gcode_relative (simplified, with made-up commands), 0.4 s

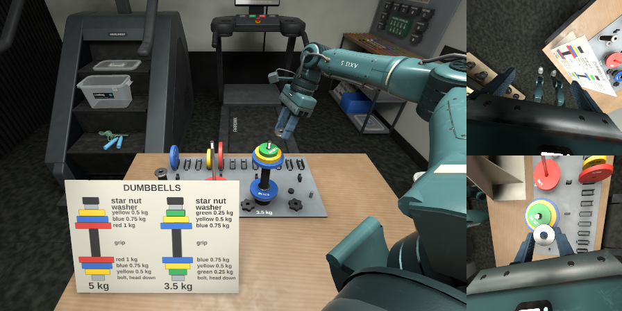R 473 -505 293, 7 31 -95, 91 -41 -6, 40. L 547 180 496, 0 0 -100, 0 -100 0, 110. Base. Head -36 39. Camera 99 -50 658, 63 -46 -63, -59 -81 0

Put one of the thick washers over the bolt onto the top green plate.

T1 G91 G1 X4.2 Y31.9 Z-1.0 A0.4 B-3.2 C15.1 S29.8
